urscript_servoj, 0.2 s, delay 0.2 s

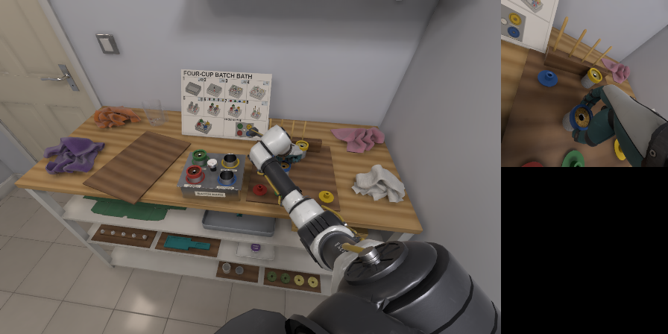R joints 24 27 71 -9 -82 67, 487 -541 72, 0 0 -100, 26 -96 0, 49, tips 15 14 125, 24 79 126, 6 79 125, -10 40 66, -21 39 60. Torso joints 450. Base. Head -37 45. Camera 57 -55 695, 57 -43 -70, -60 -80 0
servoj([0.4161, 0.4769, 1.2466, -0.1539, -1.4250, 1.1642])
rq_move(124)
set_thumb([0.015, 0.014, 0.125])
set_index([0.024, 0.079, 0.126])
set_middle([0.006, 0.079, 0.125])
set_ring([-0.010, 0.040, 0.066])
set_little([-0.021, 0.039, 0.060])
set_torso([0.450])
set_base([0.000, 0.000, 0.0000])
set_head([-0.6481, 0.7790])

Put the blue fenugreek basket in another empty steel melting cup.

servoj([0.4158, 0.4771, 1.2505, -0.1538, -1.4287, 1.1636])
rq_move(169)
set_thumb([0.016, 0.031, 0.122])
set_index([0.023, 0.072, 0.125])
set_middle([0.006, 0.071, 0.124])
set_ring([-0.010, 0.040, 0.063])
set_little([-0.021, 0.039, 0.057])
